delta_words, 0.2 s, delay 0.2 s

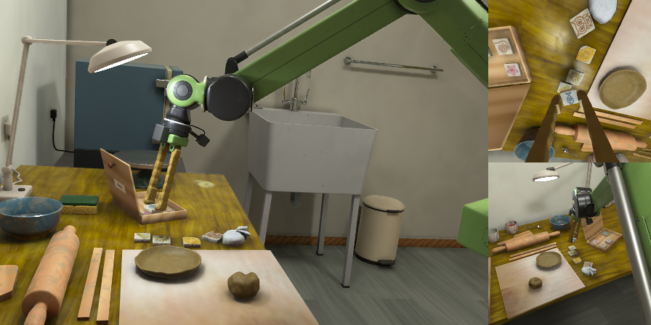R -167 350 1062, -18 97 -16, 67 0 -75, 32. Camera 447, 2 22 97, 100 -10 0

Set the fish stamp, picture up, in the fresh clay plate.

R right 37 down 6 near 94 tipnear 1 ccw 8 close 9
